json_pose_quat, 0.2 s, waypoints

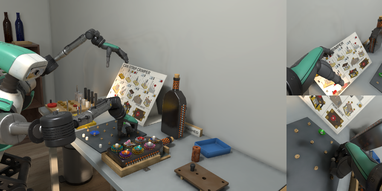R 634 -92 9, 0 0 -100, 87 49 0, 10, tips 18 29 106, 18 65 108, 6 43 74, -10 40 66, -21 39 59. L 666 265 296, 20 -31 -93, -98 -4 -19, 96, tips 15 12 123, 21 -106 124, 4 -106 125, -13 -107 122, -28 -104 102. Base. Camera 354 -1146 555, 31 90 -30, 95 -31 4
{"right": {"position": [0.634, -0.092, 0.009], "rotation": [0.000, 0.503, 0.864, 0.001], "gripper": 0.010, "thumb": [0.018, 0.029, 0.106], "index": [0.018, 0.065, 0.108], "middle": [0.006, 0.043, 0.074], "ring": [-0.010, 0.040, 0.066], "little": [-0.021, 0.039, 0.059]}, "left": {"position": [0.666, 0.265, 0.296], "rotation": [0.042, 0.699, -0.690, 0.182], "gripper": 0.096, "thumb": [0.015, 0.012, 0.123], "index": [0.021, -0.106, 0.124], "middle": [0.004, -0.106, 0.125], "ring": [-0.013, -0.107, 0.122], "little": [-0.028, -0.104, 0.102]}, "base": [0.000, 0.000, 0.000]}

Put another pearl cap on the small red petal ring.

{"right": {"position": [0.634, -0.091, 0.009], "gripper": 0.007, "thumb": [0.018, 0.032, 0.106], "index": [0.018, 0.062, 0.108], "ring": [-0.010, 0.040, 0.065]}}
